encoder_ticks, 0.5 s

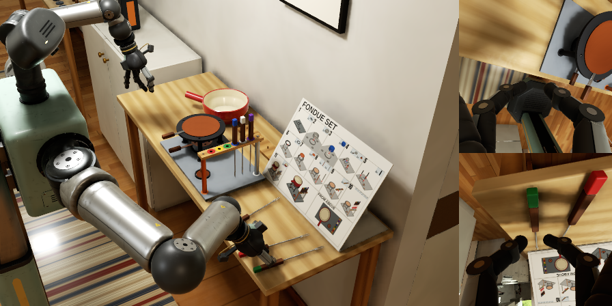R joints 99 79 -122 127 -41 -36 37, 510 -371 54, 58 -1 -81, 7 100 4, 20, tips 0 -20 145, 23 102 129, 0 18 146, -23 103 129. L joints 138 82 -130 107 -76 16 -137, 488 425 202, 24 -24 -94, 25 -92 30, 21, tips 0 20 145, 23 -103 129, 0 -19 147, -23 -102 129. Torso joints 721. Base. Camera -68 -1207 1135, 39 71 -59, 87 -49 -1
3170,2952,664,3492,1586,1638,2467,20,0,-20,145,23,102,129,0,18,146,-23,103,129,3621,2981,563,3261,1181,2226,486,21,0,20,145,23,-103,129,0,-19,147,-23,-102,129,721,0,0,2048

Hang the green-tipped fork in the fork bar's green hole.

3125,2933,649,3470,1656,1619,2433,20,0,-20,145,23,102,129,0,18,146,-23,103,130,3620,2980,563,3261,1182,2225,486,21,0,21,145,23,-102,130,0,-18,147,-23,-102,129,721,0,0,2048
